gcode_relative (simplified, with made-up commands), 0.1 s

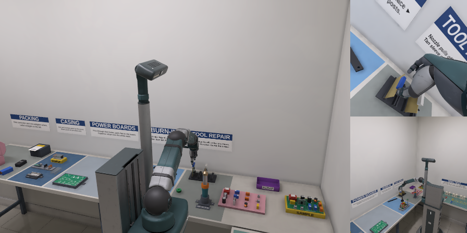R 10 754 125, -1 0 -100, -3 100 0, 34, tips 15 13 124, 15 80 125, 6 43 74. Base. Camera 452 -876 969, -31 90 -29, 95 32 -3

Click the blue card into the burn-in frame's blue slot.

G91 G1 X0.4 Y0.4 Z-2.0 A0.0 B0.0 C0.0 S33.9
